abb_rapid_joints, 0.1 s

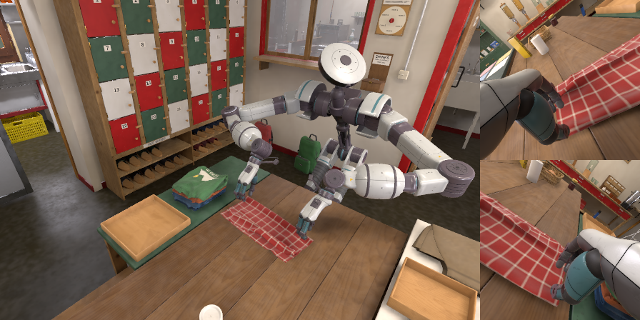R joints 102 49 -80 118 37 -78 73, 733 -132 57, 5 -1 -100, 100 -2 5, 37, tips 21 29 153, 30 87 155, 6 87 154. L joints 108 58 -87 117 42 -66 68, 742 216 58, 5 0 -100, -100 1 -5, 37, tips 21 -29 153, 30 -87 154, 6 -87 154. Torso joints 345. Base. Camera 1568 564 902, -64 -57 -51, -67 74 2
T_ROB_R: MoveAbsJ [102.1,48.6,-80.3,118.0,37.3,-77.7,72.9], vmax, fine, tool0;
T_ROB_R: g_MoveTo 37.4;
T_ROB_R: Set_thumb [21.2,29.2,153.1];
T_ROB_R: Set_index [30.0,86.9,154.5];
T_ROB_R: Set_middle [5.6,87.1,154.2];
T_ROB_L: MoveAbsJ [108.2,58.0,-87.3,117.0,41.9,-66.4,68.3], vmax, fine, tool0;
T_ROB_L: g_MoveTo 37.5;
T_ROB_L: Set_thumb [21.0,-28.9,153.1];
T_ROB_L: Set_index [29.8,-86.7,154.3];
T_ROB_L: Set_middle [5.7,-86.8,154.3];
Set_torso [344.8];
Set_base [0.0,0.0,0.0];

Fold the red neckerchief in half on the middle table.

T_ROB_R: MoveAbsJ [102.0,49.2,-80.3,119.9,38.1,-79.2,73.8], vmax, fine, tool0;
T_ROB_R: g_MoveTo 37.6;
T_ROB_R: Set_thumb [21.3,29.1,153.1];
T_ROB_R: Set_index [30.0,86.3,154.5];
T_ROB_R: Set_middle [5.6,86.4,154.2];
T_ROB_L: MoveAbsJ [108.2,59.1,-87.4,118.7,43.0,-66.7,67.9], vmax, fine, tool0;
T_ROB_L: g_MoveTo 37.2;
T_ROB_L: Set_thumb [21.2,-28.8,153.1];
T_ROB_L: Set_index [29.7,-86.8,154.3];
T_ROB_L: Set_middle [5.8,-86.3,154.2];
